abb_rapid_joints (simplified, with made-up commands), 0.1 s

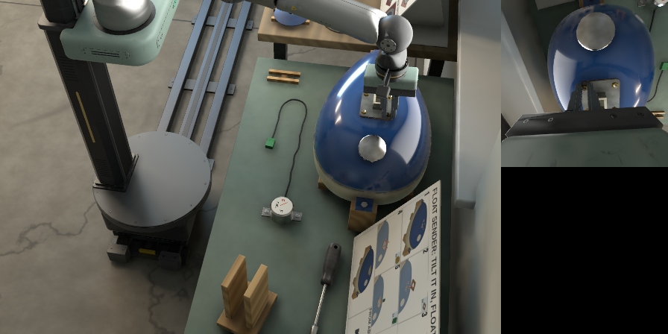R joints 26 70 25 33 -25 75 81, 747 -244 224, 9 -3 -100, -99 5 -9, 9. Torso joints 582. Camera 680 -1315 1399, -14 59 -80, 98 19 -4
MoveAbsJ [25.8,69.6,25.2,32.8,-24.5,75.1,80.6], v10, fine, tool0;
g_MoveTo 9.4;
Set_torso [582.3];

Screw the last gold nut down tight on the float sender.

MoveAbsJ [25.9,69.4,25.2,33.4,-24.3,74.6,81.3], v30, fine, tool0;
g_MoveTo 7.1;
